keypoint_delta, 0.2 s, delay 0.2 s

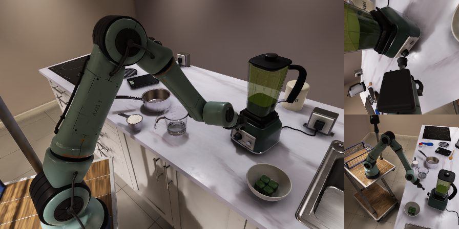R 242 536 648, 59 68 45, 2 54 -84, 40. Camera 711, -4 58 82, 100 7 0

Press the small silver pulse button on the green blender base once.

R504584502518485495504496504
